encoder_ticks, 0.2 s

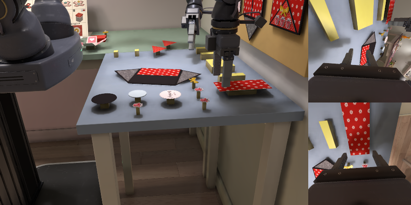R joints 0 59 -7 64 -17 57 6, 612 -234 54, 0 0 -100, 0 -100 0, 80. L joints 14 68 21 58 3 70 -19, 586 81 75, -20 -68 -71, -20 -68 71, 40. Torso joints 534. Camera 399 -920 313, 3 90 -43, 100 -6 -4
2048,2717,1970,2780,1858,2696,2114,80,2211,2820,2289,2702,2085,2841,1830,40,534

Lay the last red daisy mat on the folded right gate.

2058,2741,1968,2772,1856,2676,2110,80,2211,2820,2289,2702,2085,2841,1830,40,534
